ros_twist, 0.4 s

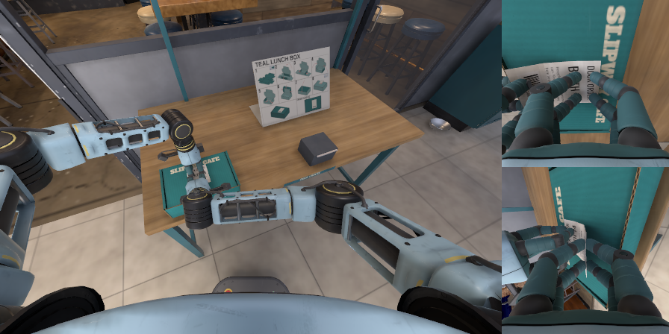R 439 177 890, 69 26 -68, -63 -24 -74, 0, tips 19 -5 130, 19 6 131, -19 6 130, -19 -5 130. L 514 206 875, 3 1 -100, 93 36 3, 11, tips 19 14 131, 19 -13 131, -19 -13 131, -19 14 131. Base. Head 0 54. Camera 127 2 1433, 58 0 -81, 0 -100 0

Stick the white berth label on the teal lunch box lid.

right_twist: {linear: {x: 0.000, y: 0.000, z: 0.000}, angular: {x: 0.00, y: 0.00, z: 0.00}}
right_gripper: {position: 0.000}
right_thumb: {thumb_x: 0.000, thumb_y: -0.008, thumb_z: 0.005}
right_index: {index_x: 0.000, index_y: 0.007, index_z: 0.005}
right_middle: {middle_x: 0.000, middle_y: 0.008, middle_z: 0.005}
right_ring: {ring_x: 0.000, ring_y: -0.010, ring_z: 0.004}
left_twist: {linear: {x: 0.000, y: 0.000, z: 0.000}, angular: {x: 0.00, y: 0.00, z: 0.00}}
left_gripper: {position: 0.012}
left_thumb: {thumb_x: 0.000, thumb_y: 0.000, thumb_z: 0.000}
left_index: {index_x: 0.000, index_y: -0.003, index_z: 0.001}
left_middle: {middle_x: 0.000, middle_y: 0.000, middle_z: 0.000}
left_ring: {ring_x: 0.000, ring_y: 0.000, ring_z: 0.000}
cmd_vel: {linear: {x: 0.000, y: 0.000}, angular: {z: 0.000}}
head: {pan: 0.00, tilt: 0.00}
